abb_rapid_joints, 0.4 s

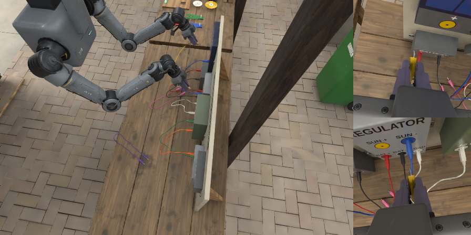R joints 31 -1 -33 89 1 -90 32, 620 -27 236, 50 0 -86, 0 -100 0, 12. L joints 26 -3 13 100 -15 -94 2, 630 298 280, 53 0 -85, 0 -100 0, 11. Torso joints 544. Base. Camera 681 -776 1242, -7 47 -88, 99 15 0
T_ROB_R: MoveAbsJ [31.3,-0.7,-33.5,88.8,1.2,-90.0,32.2], vmax, fine, tool0;
T_ROB_R: g_MoveTo 11.7;
T_ROB_L: MoveAbsJ [25.9,-2.6,12.8,100.3,-15.3,-94.0,2.3], vmax, fine, tool0;
T_ROB_L: g_MoveTo 11.3;
Set_torso [544.1];
Set_base [0.0,0.0,0.0];

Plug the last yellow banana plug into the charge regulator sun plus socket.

T_ROB_R: g_MoveTo 0.0;
T_ROB_L: MoveAbsJ [28.6,-0.1,2.1,92.6,-12.0,-89.3,9.8], vmax, fine, tool0;
T_ROB_L: g_MoveTo 0.3;
Set_base [0.0,-0.1,0.0];
